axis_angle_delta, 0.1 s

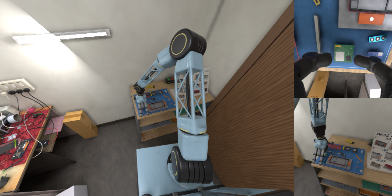R 634 169 33, 2 0 -100, -99 -15 -2, 39, tips 0 -32 158, 30 124 157, 0 30 160, -30 124 157. Camera 18 193 851, 65 -9 -75, -13 -99 0

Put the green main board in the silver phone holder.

position: 0.0 -0.1 -0.5; gripper: 4.0; thumb: 0.0 -0.1 0.0; index: 0.0 0.0 0.0; middle: 0.0 0.0 0.0; ring: 0.0 0.0 0.0
